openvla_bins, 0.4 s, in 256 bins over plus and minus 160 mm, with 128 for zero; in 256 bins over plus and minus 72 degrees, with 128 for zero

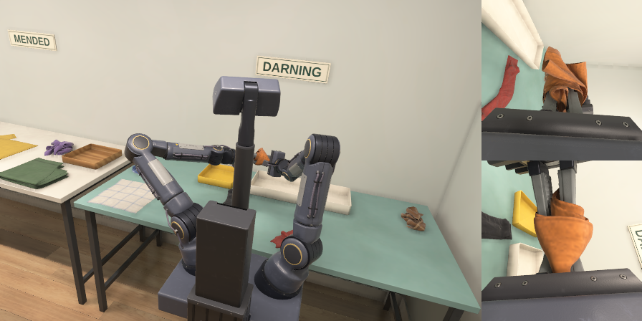R 116 -7 1426, -43 -23 87, 16 -97 -17, 18. L 88 -7 1393, 89 7 46, 27 -88 -39, 13. Base. Camera 861, 8 -92 -40

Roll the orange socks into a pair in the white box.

135 129 131 128 128 127 34 128 128 128 128 128 128 30 128 128 128
